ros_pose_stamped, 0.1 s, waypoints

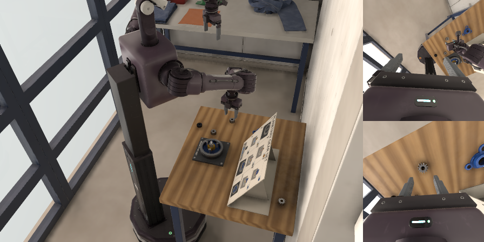R 457 -70 73, -1 0 -100, 42 -91 0, 53. L 486 164 480, 0 0 -100, 0 -100 0, 110. Base. Camera -434 -1274 1428, 31 66 -68, 87 -49 -7
right_pose: {position: {x: 0.4568, y: -0.0699, z: 0.0729}, orientation: {x: 0.977, y: 0.214, z: -0.005, w: 0.000}}
right_gripper: {position: 0.0526}
left_pose: {position: {x: 0.4861, y: 0.1639, z: 0.4798}, orientation: {x: -1.000, y: 0.000, z: 0.001, w: 0.000}}
left_gripper: {position: 0.1100}
base: {forward: 0.0000, left: 0.0000, turn_left: 0.000}

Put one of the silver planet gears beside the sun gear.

right_pose: {position: {x: 0.4649, y: -0.0653, z: 0.0513}, orientation: {x: 0.978, y: 0.210, z: -0.004, w: -0.002}}
left_pose: {position: {x: 0.4857, y: 0.1637, z: 0.4800}, orientation: {x: -1.000, y: 0.000, z: 0.000, w: 0.000}}
base: {forward: 0.0003, left: 0.0003, turn_left: 0.000}
